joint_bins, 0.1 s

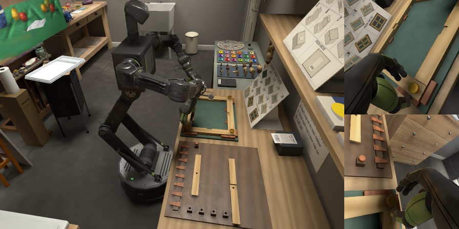R joints 91 27 -113 105 98 -103 -159, 359 -177 89, -1 0 -100, -55 -84 0, 36, tips 15 21 124, 24 72 125, 6 73 125, -10 40 67, -22 39 60. L joints 48 69 -73 138 37 -58 47, 351 180 89, 0 0 -100, -87 50 0, 36, tips 15 -21 124, 24 -72 125, 6 -73 125, -10 -40 66, -21 -39 60. Torso joints 443. Base. Camera 470 -1186 926, -16 77 -61, 98 18 -3

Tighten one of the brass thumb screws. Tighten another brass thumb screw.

127 128 127 127 126 128 128 96 128 128 128 128 128 128 128 128 128 128 128 128 128 128 128 126 127 127 128 125 127 130 97 128 128 128 128 128 128 128 128 128 128 128 128 128 128 128 128 128 128 128
